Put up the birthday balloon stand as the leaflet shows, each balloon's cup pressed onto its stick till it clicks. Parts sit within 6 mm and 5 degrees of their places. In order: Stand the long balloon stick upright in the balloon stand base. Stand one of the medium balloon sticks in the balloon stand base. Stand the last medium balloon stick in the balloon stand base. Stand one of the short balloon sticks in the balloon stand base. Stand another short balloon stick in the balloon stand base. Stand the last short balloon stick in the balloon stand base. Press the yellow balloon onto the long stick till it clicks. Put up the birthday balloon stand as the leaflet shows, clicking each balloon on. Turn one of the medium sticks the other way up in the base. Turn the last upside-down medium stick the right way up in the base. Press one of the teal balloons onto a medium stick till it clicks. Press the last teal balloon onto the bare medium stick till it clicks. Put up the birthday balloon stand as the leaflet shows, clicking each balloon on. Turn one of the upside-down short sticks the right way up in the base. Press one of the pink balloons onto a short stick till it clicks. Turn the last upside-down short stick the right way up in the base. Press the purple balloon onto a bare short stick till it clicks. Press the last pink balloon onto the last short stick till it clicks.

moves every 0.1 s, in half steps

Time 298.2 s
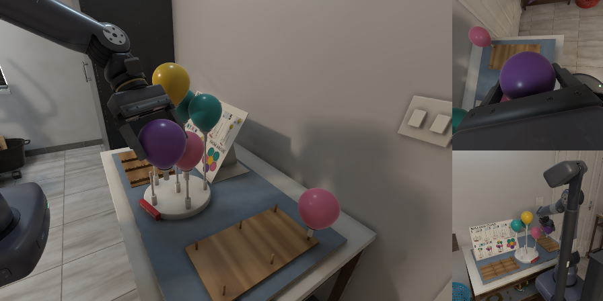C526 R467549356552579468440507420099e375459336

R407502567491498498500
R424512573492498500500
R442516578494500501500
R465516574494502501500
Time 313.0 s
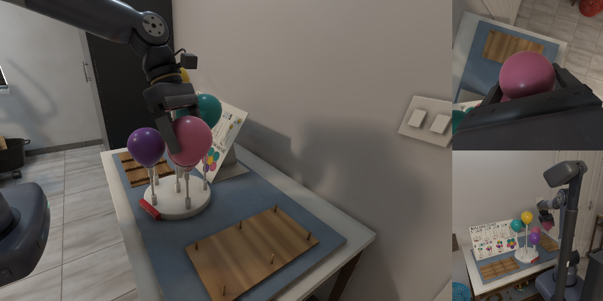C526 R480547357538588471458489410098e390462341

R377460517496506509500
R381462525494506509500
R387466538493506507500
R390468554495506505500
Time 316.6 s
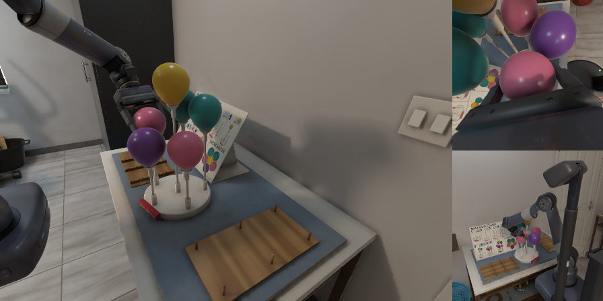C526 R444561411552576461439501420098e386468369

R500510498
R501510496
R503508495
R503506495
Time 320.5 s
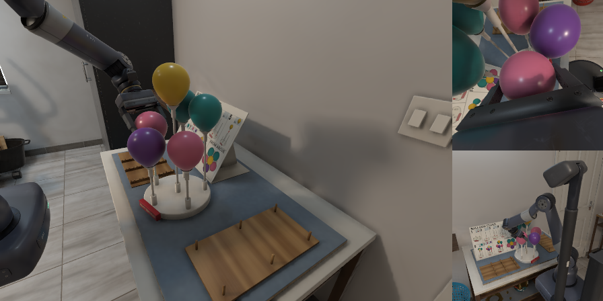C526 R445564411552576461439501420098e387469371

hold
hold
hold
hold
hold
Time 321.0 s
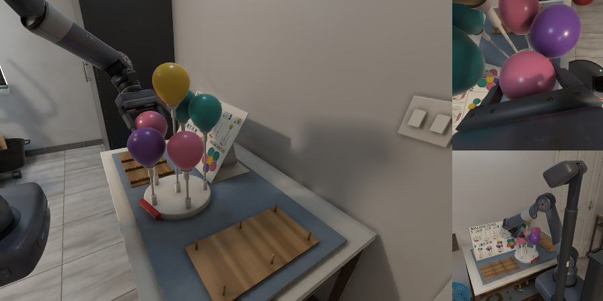C526 R445563411552576461439501420098e386469370

R499486496
R499474496
R499474496
R499480496
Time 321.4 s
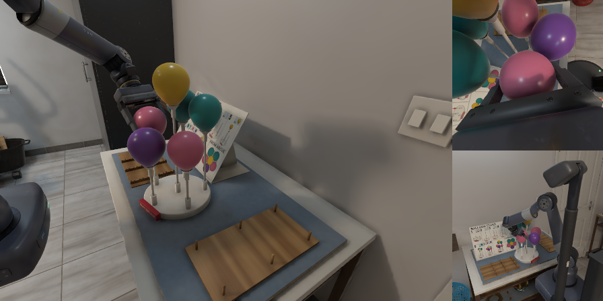C526 R445559410552576461440501420098e386468368

R500488498
R500494498
hold
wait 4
R500502498
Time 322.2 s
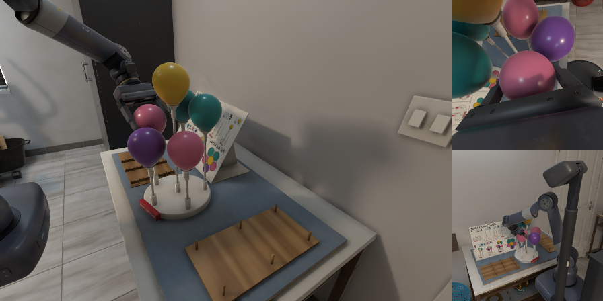C526 R445558410552576461439501420098e385468367

R498506500
R496508501
R494508501
R496508501
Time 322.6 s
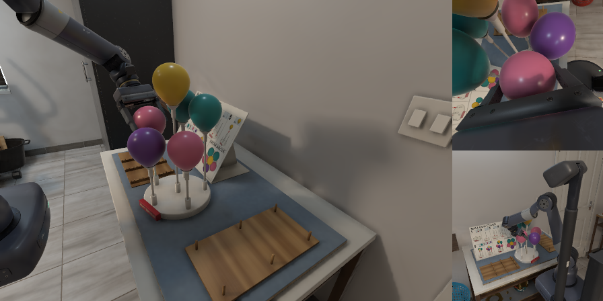C526 R444560411552576461439501420098e385468369

R498510498500500502500
R500512498
R502510498
R503508495
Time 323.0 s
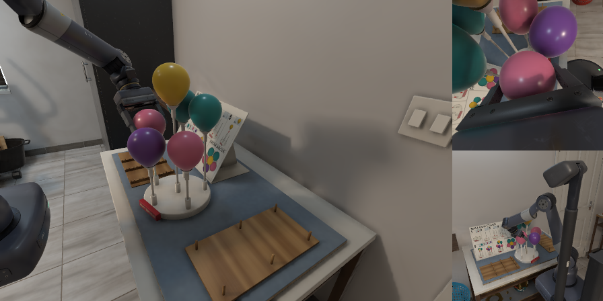C526 R444562411551577461439500420098e386469370

R503506493
R503504493
R503504495
R503504495
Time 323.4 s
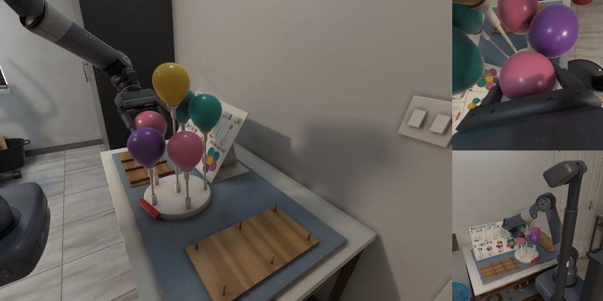C526 R444563410551577461439500420098e386469370

R501506496
R500506498
R498508500
R500510500
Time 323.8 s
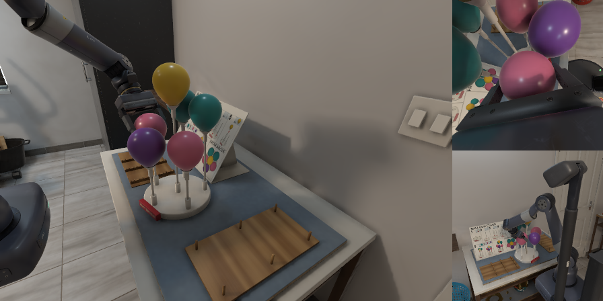C526 R444565410551577461439500420098e387469371

R500510498
R499510496
R499510496
R500498498
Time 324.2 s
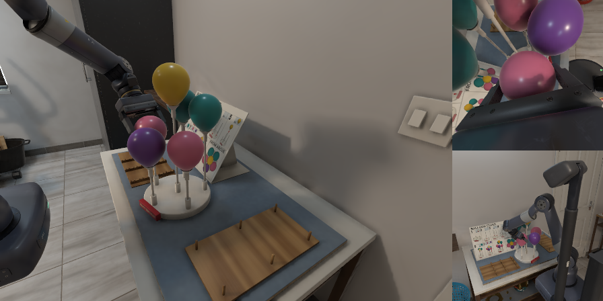C526 R444567410551577461439500420098e387470372

R500498498
hold
hold
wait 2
R500498498500500500512
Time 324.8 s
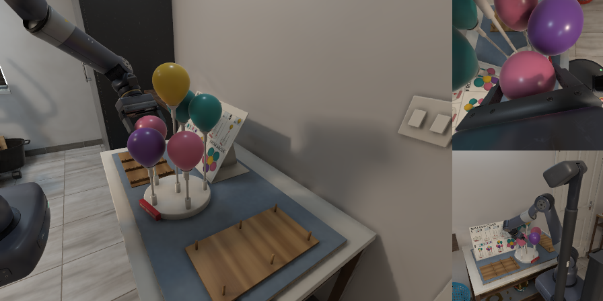C526 R444567410551577461439500420098e387470372

hold
hold
hold
hold
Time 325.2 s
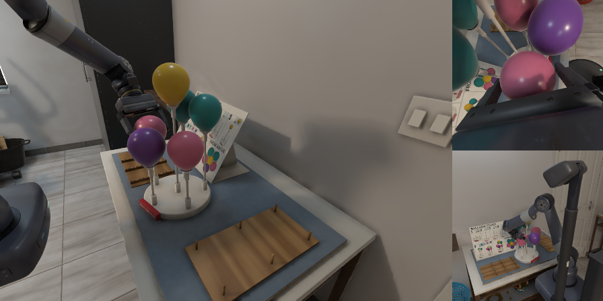C526 R444567410551577461439500420110e387470372

R494490501
R483474509
R469454520
R461438528
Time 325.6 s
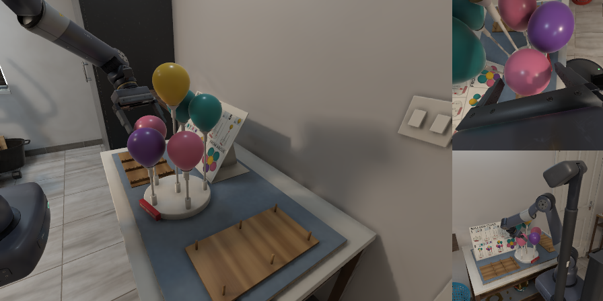C526 R439560414551577461440500420110e385469370

R452434536
R446438539
R444450537
R445466533
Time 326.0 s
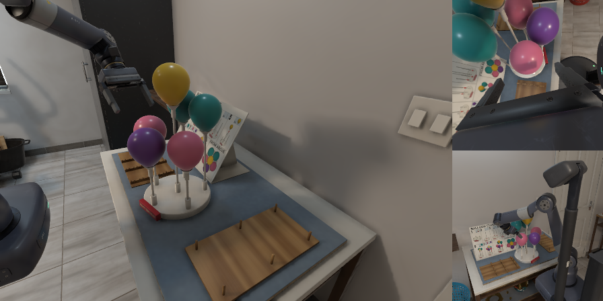C526 R428548422551577461440500420110e379468370

R454480523
R467488517
R483494507
R494498501
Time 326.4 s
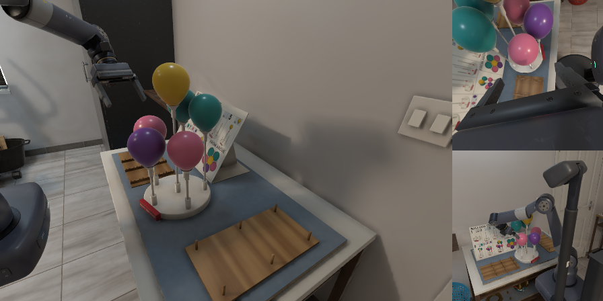C526 R421546426551577461439500420110e377468371

hold
hold
hold
hold
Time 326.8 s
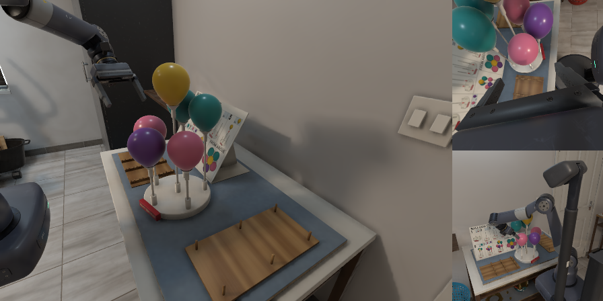C526 R421546426551577461439500420110e377468371

hold
hold
hold
hold
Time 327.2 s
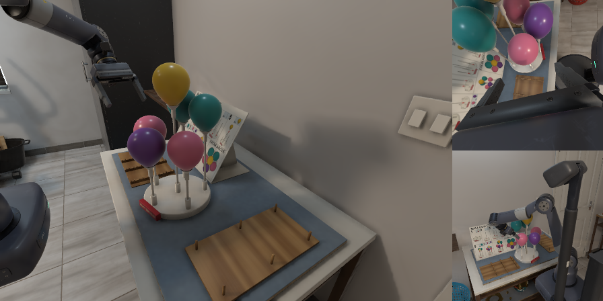C526 R421546426551577461439500420110e377468371

done
